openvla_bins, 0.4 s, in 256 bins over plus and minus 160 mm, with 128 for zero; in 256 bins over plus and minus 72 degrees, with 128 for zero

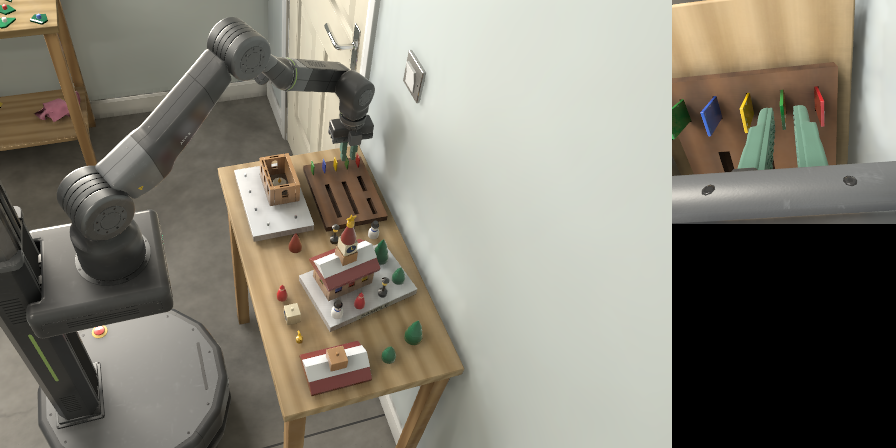R 33 -190 1733, -8 64 77, 96 -17 23, 16. Base. Camera 1273, 7 -63 -77

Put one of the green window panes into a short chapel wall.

127 130 131 128 128 128 27 128 128 128
